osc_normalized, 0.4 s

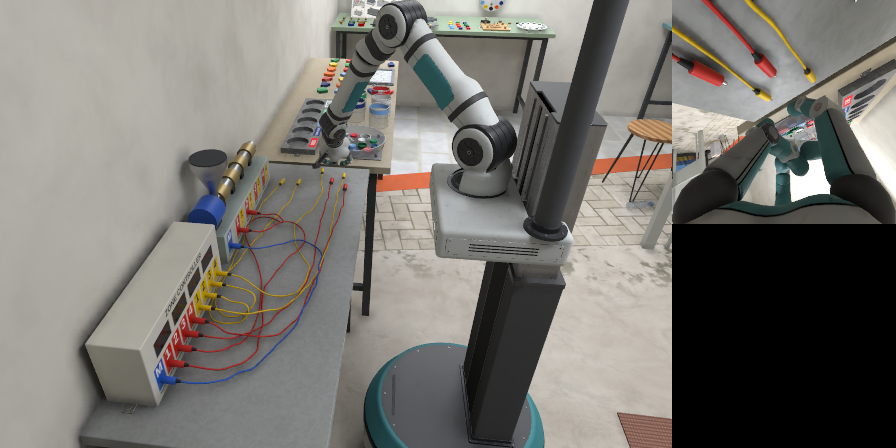R 463 -476 79, 2 -60 -80, 3 -80 60, 38, tips 0 28 100, 19 -6 147, 16 21 107, -17 21 107, -20 -6 147. Base. Camera 290 1096 872, 9 -82 -56, -99 -11 0

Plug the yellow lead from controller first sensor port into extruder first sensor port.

[-0.017, -0.034, -0.002, 0.006, 0.000, -0.043, 0.51, 0.000, 0.000, 0.000, 0.000, 0.000, 0.000, 0.000, 0.000, 0.000, 0.000, 0.000, 0.000, 0.000, 0.000, 0.000, 0.000, 0.000, 0.000]
